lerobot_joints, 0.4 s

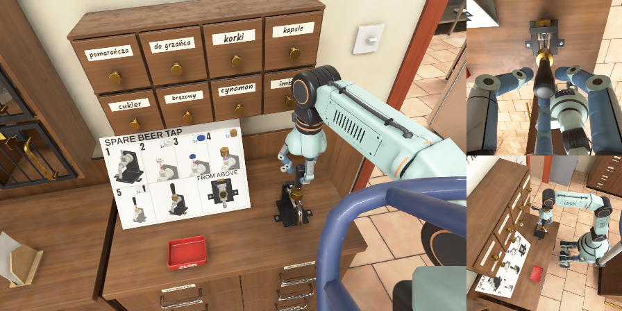R joints -7 6 69 -1 92 140, 466 49 215, 0 1 -100, -69 -73 -1, 34, tips 0 -25 147, 22 12 147, -22 13 147. Torso joints 109. Base. Camera 66 345 746, 69 -20 -69, -33 -94 -6
{"j1.pos": -6.7, "j2.pos": 6.3, "j3.pos": 69.4, "j4.pos": -1.1, "j5.pos": 91.7, "j6.pos": 139.8, "grip.pos": 24, "thumb_x.pos": 0.0, "thumb_y.pos": -25.0, "thumb_z.pos": 146.8, "index_x.pos": 22.0, "index_y.pos": 12.3, "index_z.pos": 146.9, "middle_x.pos": -21.7, "middle_y.pos": 12.6, "middle_z.pos": 146.5, "t1.pos": 108.9, "forward.pos": 0.0, "left.pos": 0.0, "turn_left.pos": 0.0}

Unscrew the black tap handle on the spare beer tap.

{"j1.pos": -6.7, "j2.pos": 6.3, "j3.pos": 69.4, "j4.pos": -1.2, "j5.pos": 91.7, "j6.pos": 145.3, "grip.pos": 20, "thumb_x.pos": 0.0, "thumb_y.pos": -20.0, "thumb_z.pos": 146.8, "index_x.pos": 17.0, "index_y.pos": 9.3, "index_z.pos": 146.9, "middle_x.pos": -17.7, "middle_y.pos": 10.6, "middle_z.pos": 146.5, "t1.pos": 108.9, "forward.pos": 0.0, "left.pos": 0.0, "turn_left.pos": 0.0}
